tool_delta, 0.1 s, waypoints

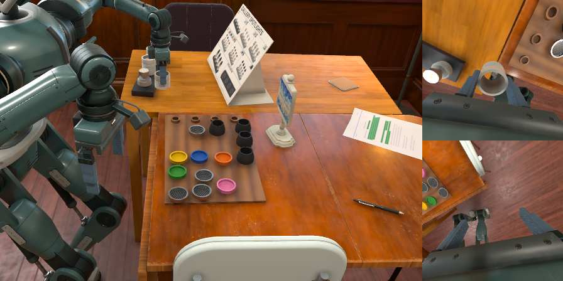R -172 519 628, 1 100 0, -20 0 -98, 110. L -139 704 1368, 2 100 -1, 22 -1 -98, 54. Base. Camera 838, 3 58 81, 100 -5 0

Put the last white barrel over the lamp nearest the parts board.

R500499499500499500500 L494446492501500481490 B500500500
